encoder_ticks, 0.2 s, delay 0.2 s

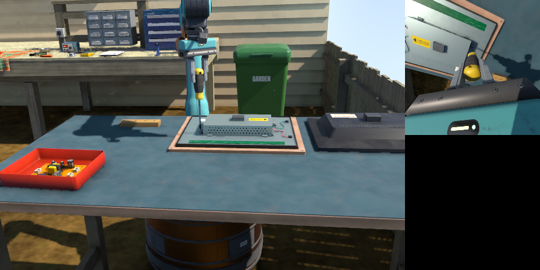R joints -10 -15 104 0 91 157, 491 72 1056, 0 -1 -100, 53 -85 0, 31. Base. Camera 1706 240 1296, -93 -12 -33, -12 99 -4
1939,1876,3233,2045,3086,3838,31,0,0,2048

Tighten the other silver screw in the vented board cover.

1935,1873,3234,2042,3083,3206,0,0,0,2048
